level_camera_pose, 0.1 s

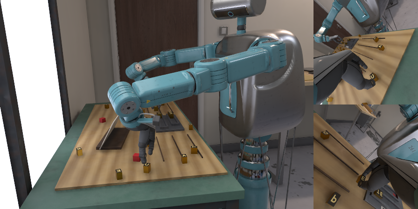R -16 344 1364, 0 100 0, 100 0 10, 9, tips 15 28 124, 16 60 126, 6 44 67. L -42 337 741, 0 100 0, -30 0 -95, 27, tips 15 -18 124, 15 -76 125, 6 -44 74. Base. Camera 401, -1 24 97, 100 4 0
R496586591500600500600500510009t500500500i500500500m500500500 L489584435500600500470500405027t500500500i500500500m500500500 B500500500

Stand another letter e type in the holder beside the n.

R497584589499600499600501510000t501512497i501489497m500500498 Lt500499500
